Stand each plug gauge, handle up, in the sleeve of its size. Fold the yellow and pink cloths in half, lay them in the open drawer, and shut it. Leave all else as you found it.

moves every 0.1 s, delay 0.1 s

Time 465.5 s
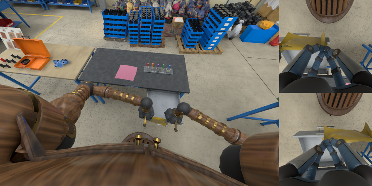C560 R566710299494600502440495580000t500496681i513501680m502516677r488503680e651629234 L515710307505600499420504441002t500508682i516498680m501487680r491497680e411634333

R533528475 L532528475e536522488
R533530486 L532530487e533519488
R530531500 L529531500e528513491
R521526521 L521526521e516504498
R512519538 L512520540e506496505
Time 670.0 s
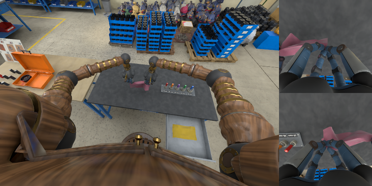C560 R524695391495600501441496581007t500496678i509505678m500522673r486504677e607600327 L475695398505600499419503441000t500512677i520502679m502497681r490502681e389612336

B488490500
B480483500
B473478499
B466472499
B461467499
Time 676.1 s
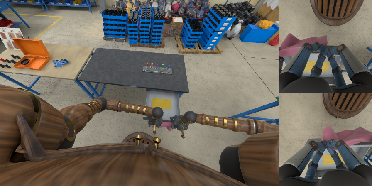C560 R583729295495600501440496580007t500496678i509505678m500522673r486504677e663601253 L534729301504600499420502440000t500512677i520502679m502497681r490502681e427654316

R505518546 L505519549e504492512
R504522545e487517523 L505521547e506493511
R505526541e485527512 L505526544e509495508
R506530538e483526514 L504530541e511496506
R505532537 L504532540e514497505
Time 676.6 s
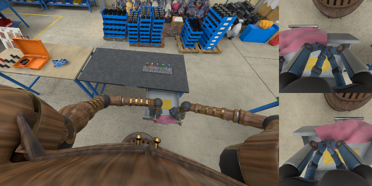C560 R587742319495600500440497580007t500496678i509505678m500522673r486504677e657608265 L538742325504600499420502440000t500512677i520502679m502497681r490502681e432651319

R504533537 L503532540e517497505
R504529537e478530510 L503528541e519496506
R504522537e478529507 L504522540e520494507
R504514530 L503513533e517493508
R503506522 L502506525
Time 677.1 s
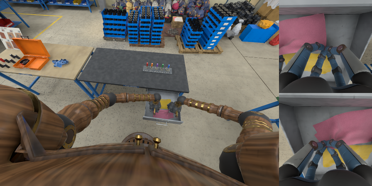C560 R590758339494600500440497580007t500496678i509505678m500522673r486504677e645622275 L541758346504600498420502440000t500512677i520502679m502497681r490502681e443649322

R501501511 L501501515
R499499503
hold
R499500499
L499499500
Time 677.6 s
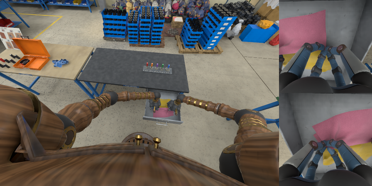C560 R590759344495600501440496580007t500496678i509505678m500522673r486504677e642623278 L541759351505600499420504440000t500512677i520502679m502497681r490502681e446648324

hold
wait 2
L498499500
R498499499
hold
hold
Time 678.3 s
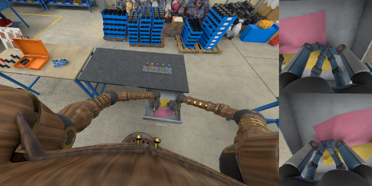C560 R590759344495600501440496580007t500496678i509505678m500522673r486504677e642623278 L541759351505600499420504440000t500512677i520502679m502497681r490502681e445648324

hold
R499498499t500511493i482496489m500496499r516496491 Lt500491494i481498489m498519488r523498485
Rt500494500i496496495m500500502r504496496 L498498499t500501497i491498494m498499498r504498494
R500498499t500484501i513496500m500504505r491496501 L498497499t500512501i503498499m498483499r487498499
R500497500t500480501i517496500m500505506r486496502 Lt500513501i508499500m498476498r483497498
R499497500t500482501i517497502r485498503 L499498500t500516503i510499501m499474499r486498499
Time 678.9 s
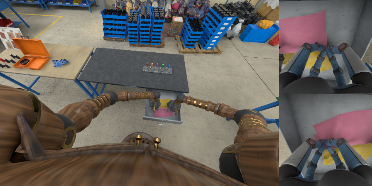C560 R590759344495600501440496580019t500486679i514502677m500524676r483501676e642623278 L541759351505600499420504440006t500518677i520500677m500492679r484501679e445648324

R499498499t500489500i511498502m500502502r491499502 L499498500t500508502i507500502m500482500
R499498499r497500501 L499498499t500503501i503500501m500493501
R499497499t500499500 L499496499m500499501
R499493499r501500500 L499488499i499500500
R500489498 L499478499
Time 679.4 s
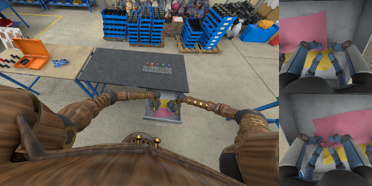C560 R590758344495600501440496580036t500472679i528500679m500527679r472500679e643623278 L541757351505600499420504440038t500528679i529500679m500471679r473500679e444648324

R500484497 L499466499m500501500e490492509
R501480496 L498458496e488490511
R502476496 L496457490501500500500e485492508
R501473496 L494460481504500500500e484496504
R501470495 L492471473509500500500e483501497
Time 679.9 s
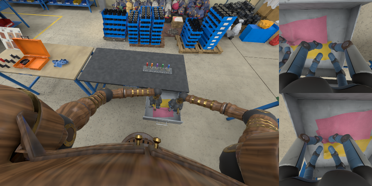C560 R591747343495600501440496580036t500472679i528500679m500527679r472500679e647617276 L540737348506600502420506440036t500528679i528500679m500472679r473500679e437644327

R501469495 L490483467514499500500e484506492
R502469495 L489492461517499500500
R501470495 L488498457518500500500
R501472495e509481499 L488500455518500499500
R501474496 L487501455517499499500
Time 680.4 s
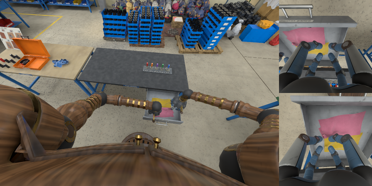C560 R592731340495600501440496580036t500472679i528500679m500527679r472500679e654608272 L535730330507595530421524444036t500528679i528500679m500472679r473500679e427648322

R501477497 L488501456516499500500e507511487
R501480497 L489501460515499500500e512510489
R501484497 L491501468513500500500
R500489498 L493501477509500500500
R499494499 L496500488
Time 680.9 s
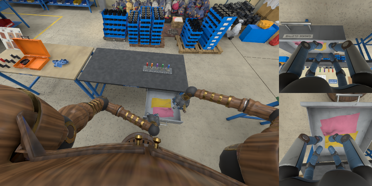C560 R594720339495600501440496580036t500472679i528500679m500527679r472500679e658600271 L529730311509583555422540452036t500528679i528500679m500472679r473500679e429654316

hold
hold
hold
L499500499501500500500
hold
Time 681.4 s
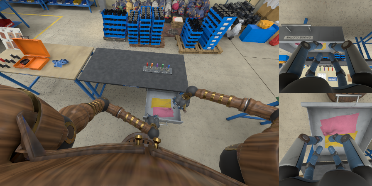C560 R594719339495600501440496580036t500472679i528500679m500527679r472500679e659599271 L528730309508582556422541452036t500528679i528500679m500472679r473500679e430655314

hold
R498511501502500499500 L499499499
R496524504503500498500
R495535507505500498500
R496542509506500497500e486529503
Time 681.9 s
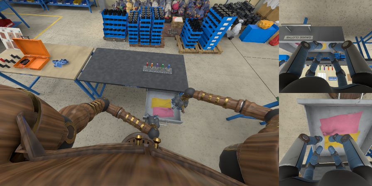C560 R593727341496600504440495580036t500472679i528500679m500527679r472500679e657603272 L528730309508582557422541453036t500528679i528500679m500472679r473500679e431655314

R496545508507501497500e483531503
R496545507507501497500
R497542505505500498500
R498538502
R499529500502500499500
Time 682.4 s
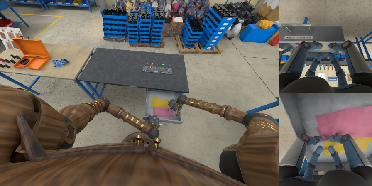C560 R592751345500599513440490579036t500472679i528500679m500527679r472500679e648619273 L529730309508582557422541453036t500528679i528500679m500472679r473500679e431655314

R499519499
R499509499
hold
hold
hold
Rt500506500i494500500m500494500r506500500
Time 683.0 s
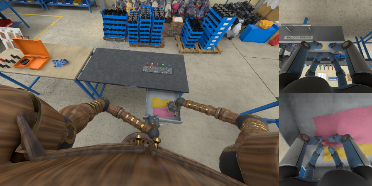C560 R591759345501599514440489579036t500472679i528500679m500527679r472500679e644625272 L529730309508582557422541453036t500528679i528500679m500472679r473500679e431655314

hold
Rt500506500r506500500
Rt500506499i494500499m500494499r506500499
Rt500506500i494500500m500494500r506500500
Rt500505500i494500500m500494500r506500500
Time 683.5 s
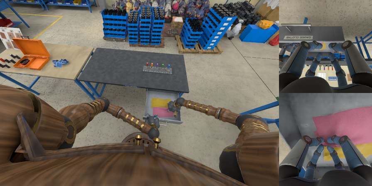C560 R591759345501599514440489579021t500481679i521500679m500520679r480500679e644625272 L529730309508582557422541453036t500528679i528500679m500472679r473500679e431655314

Rt500505500i494500500m500495500r505500500
Rt500505499i494500499m500494499r506500499
Rt500506499i494500499m500494499r507500499
Rt500506499i494500499m500493499
Rt500502500i494500500m501492499r507499499
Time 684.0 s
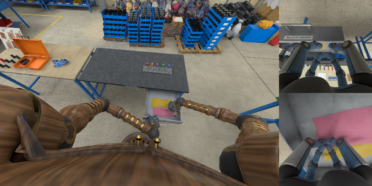C560 R591759345501599514440489579010t500486680i514500679m499516680r485501680e644625272 L529730309508582557422541453036t500528679i528500679m500472679r473500679e431655314

Rt500501499i494500499m501491498r508499499
Ri492501499m501496497r507500500
Ri492501501r508500501
Rt500504498i495502497m501492496r508500499
Rt500507496i490501493m501486494r509500493
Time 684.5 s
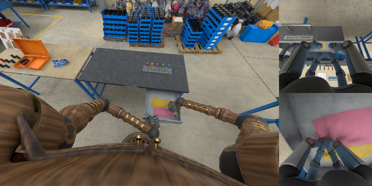C560 R591759346501599514440489579010t500485680i510499683m499515681r492500682e644625272 L529730309508582557422541453036t500528679i528500679m500472679r473500679e431655314

Rt500511494i485501487m501480490r514500488
Rt500513493i482502487m501478488r516500487
hold
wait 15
R499496503
R499493506
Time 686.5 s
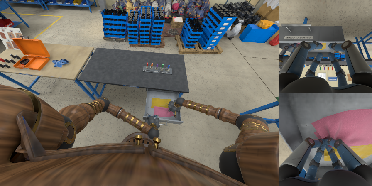C560 R591759345501599514440489579006t500487679i510498680m499513681r493500679e644625272 L529730309508582557422541453036t500528679i528500679m500472679r473500679e431655314

R499494509
R499497510
R499498511
R499498510e496497512
R499498510
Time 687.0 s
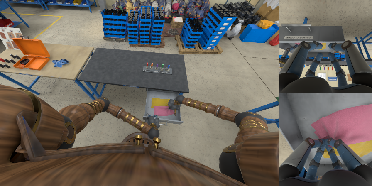C560 R591757351501599514440489579006t500487679i510498680m499513681r493500679e643625276 L529730309508582557422541453036t500528679i528500679m500472679r473500679e431655314

R500498509
R499498505
hold
hold
hold
R498493498502500500500
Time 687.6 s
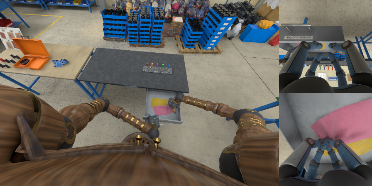C560 R591757354501599514440489579006t500487679i510498680m499513681r493500679e642624279 L529730309508582557422541453036t500528679i528500679m500472679r473500679e431655314

R498487496503500499500
R498485494504500499500
R496486493504500500500
R496486492504500499500
R496487492504500499500
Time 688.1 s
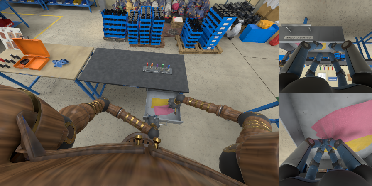C560 R590750352502598520440485578006t500487679i510498680m499513681r493500679e646622272 L529730309508582557422541453036t500528679i528500679m500472679r473500679e431655314

R496488492504500500500
R496489492503500499500
R497493494502500499500
hold
hold
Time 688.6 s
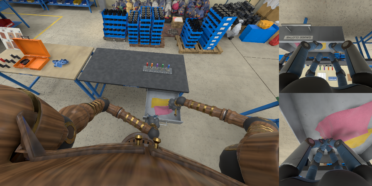C560 R589745349503597526439481577006t500487679i510499680m499513681r494500679e648622267 L529730309508582557422541453036t500528679i528500679m500472679r473500679e431655314

hold
hold
hold
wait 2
R498498499 L497499499t500499500i499500500m500501500r501500500
R494490498499500500500 L487494499t500495500i494500500m500505500r505500500
